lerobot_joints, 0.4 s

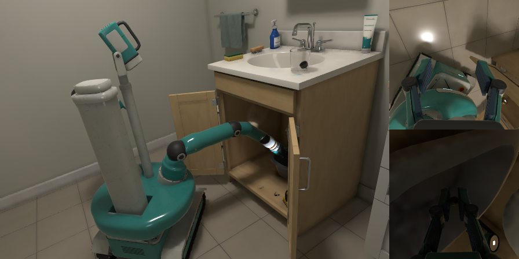R joints 48 66 51 -81 23 -23, 514 -758 213, 24 -64 -73, 55 -53 65, 12. L joints 12 4 102 -3 61 21, 445 305 555, 21 -25 -95, 53 -79 32, 65. Torso joints 10. Camera -986 -673 1185, 85 30 -43, 26 -96 -14
{"right_j1.pos": 47.8, "right_j2.pos": 66.2, "right_j3.pos": 50.7, "right_j4.pos": -81.3, "right_j5.pos": 23.3, "right_j6.pos": -23.0, "right_grip.pos": 12, "left_j1.pos": 11.8, "left_j2.pos": 4.0, "left_j3.pos": 101.7, "left_j4.pos": -3.2, "left_j5.pos": 61.2, "left_j6.pos": 21.3, "left_grip.pos": 68, "t1.pos": 9.5}

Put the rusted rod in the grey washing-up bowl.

{"right_j1.pos": 48.1, "right_j2.pos": 68.5, "right_j3.pos": 47.4, "right_j4.pos": -79.6, "right_j5.pos": 23.2, "right_j6.pos": -25.0, "right_grip.pos": 0, "left_j1.pos": 11.8, "left_j2.pos": 4.0, "left_j3.pos": 101.7, "left_j4.pos": -3.2, "left_j5.pos": 61.2, "left_j6.pos": 21.3, "left_grip.pos": 68, "t1.pos": 9.5}
